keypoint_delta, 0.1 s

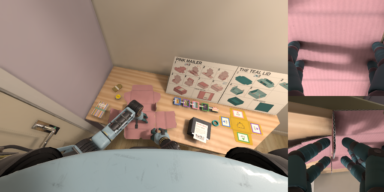R 86 711 142, -15 83 53, -99 -13 -6, 18, tips 18 -17 131, 19 17 131, -19 16 131, -19 -18 131. L -46 761 242, 0 100 0, -100 0 1, 112, tips 18 66 131, 19 -66 131, -19 -66 131, -19 66 131. Base. Head 0 60. Camera 775, 0 86 50, 100 0 0

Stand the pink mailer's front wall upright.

R500501498491500500508502501t500505500i500495500m500494500r500503500 L498512499511500498490501498t500495501i500507503m500505502r500493503 B500500500
